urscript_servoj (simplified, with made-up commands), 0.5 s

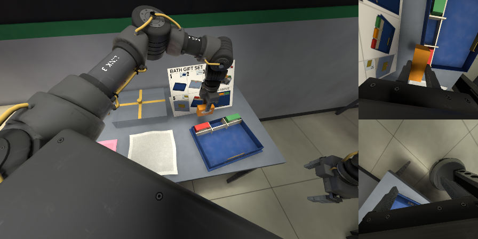R joints 105 58 -118 127 -73 -3 66, 401 -375 165, 0 0 -100, -100 0 0, 110. L joints 99 6 -113 76 -71 15 109, 581 92 177, -1 1 -100, -78 -62 0, 34. Torso joints 794. Base. Head 25 54. Camera 117 31 680, 53 25 -81, 42 -91 0
right: servoj([1.8266, 1.0187, -2.0628, 2.2089, -1.2696, -0.0523, 1.1479])
right: rq_move(0)
left: servoj([1.7358, 0.1107, -1.9797, 1.3346, -1.2354, 0.2565, 1.9023])
left: rq_move(177)
set_torso([0.794])
set_base([0.000, 0.000, 0.0000])
set_head([0.4356, 0.9461])

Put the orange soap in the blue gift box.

right: servoj([1.8270, 1.0159, -2.0622, 2.2102, -1.2702, -0.0516, 1.1520])
left: servoj([1.6087, -0.1838, -2.0401, 0.8763, -1.2156, 0.3324, 1.8735])
left: rq_move(184)
set_base([0.000, 0.000, 0.0001])
